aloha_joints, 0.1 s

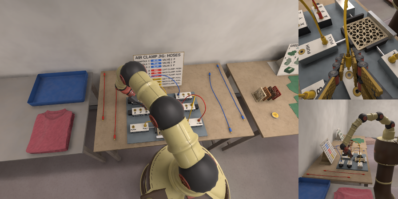R joints -17 61 25 65 -28 72 -18, 548 25 115, -43 -60 -68, -81 58 0, 14. Torso joints 433. Base. Camera 46 175 1109, 49 -15 -86, -29 -96 0
[-0.289, 1.064, 0.434, 1.135, -0.491, 1.253, -0.319, 0.11, 0.433, 0.000, 0.000, 0.000]

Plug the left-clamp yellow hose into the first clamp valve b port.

[-0.297, 1.120, 0.420, 1.087, -0.486, 1.263, -0.319, 0.00, 0.433, 0.000, 0.000, 0.000]
